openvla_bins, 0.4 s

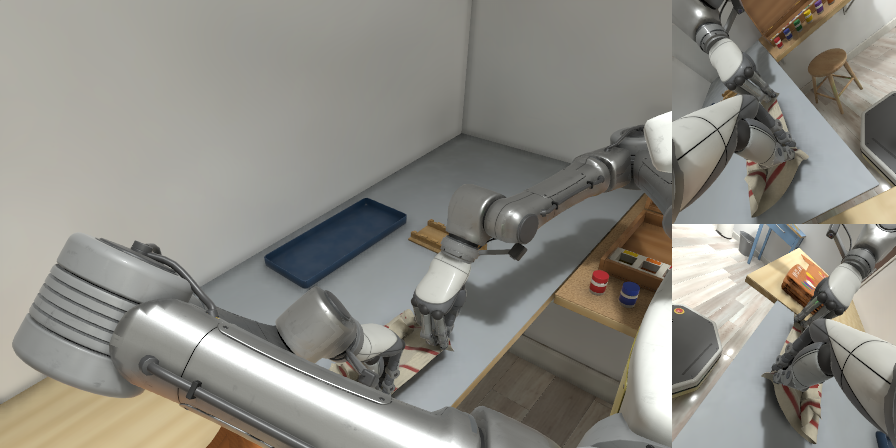R 182 198 975, 5 84 54, -70 42 -58, 0, tips 17 42 135, 26 54 136, 9 54 136, -12 47 60. L 70 262 883, 4 85 53, -70 41 -59, 0, tips 17 -41 135, 25 -54 136, 4 -52 136, -11 -46 60. Base. Camera 747, -5 -84 -54

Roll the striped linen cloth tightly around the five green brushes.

128 128 128 128 128 128 0 128 128 128 128 128 128 128 128 128 128 128 128 128 128 128 128 128 128 0 128 128 128 128 128 128 128 128 128 128 128 128 128 128 128
